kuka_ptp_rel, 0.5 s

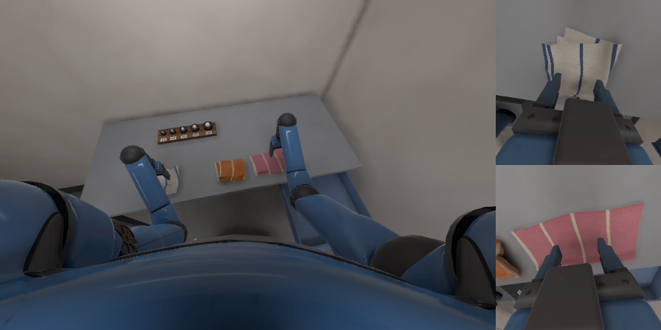R joints -10 29 75 0 -104 -6, 596 -130 858, 0 -1 -100, 27 -96 0, 71. L joints 35 7 107 0 -110 -20, 414 446 862, 7 5 -100, 26 -97 -3, 64. Torso joints 677. Base. Camera 97 4 1586, 50 3 -87, 6 -100 0

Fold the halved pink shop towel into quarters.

R: PTP_REL {A1 -0.11, A2 -3.63, A3 -1.63, A4 -0.01, A5 5.24, A6 0.63}
L: PTP_REL {A1 0.02, A2 0.04, A3 -0.10, A4 0.01, A5 0.04, A6 -0.01}
